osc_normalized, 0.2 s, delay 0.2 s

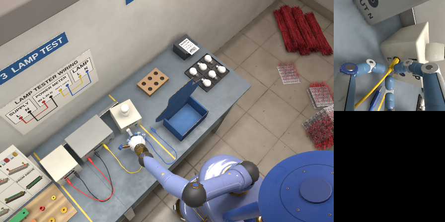R 573 338 39, 81 -10 -57, 31 -76 57, 20, tips 0 -18 133, 16 9 133, -16 9 132. Base. Camera 68 539 1437, 33 -29 -90, -54 -84 7

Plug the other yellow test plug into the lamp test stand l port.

[0.000, 0.000, 0.000, 0.000, 0.000, 0.000, 0.91, 0.000, 0.006, 0.000, -0.016, -0.010, 0.000, 0.013, -0.008, 0.000, 0.000, 0.000, 0.000]
